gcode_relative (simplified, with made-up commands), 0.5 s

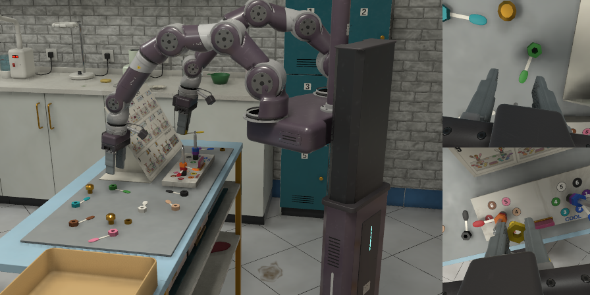R 447 149 185, 17 7 -98, 43 -90 1, 23. L 507 401 100, 12 4 -99, 33 -94 1, 48. Base. Camera -841 1406 698, 63 -71 -31, -75 -66 -1

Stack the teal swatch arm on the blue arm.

T1 G91 G1 X-23.7 Y29.4 Z-11.2 A-0.1 B0.2 C3.7 S17.4
T2 G91 G1 X16.9 Y120.5 Z-21.5 A0.5 B-1.8 C0.1 S47.7
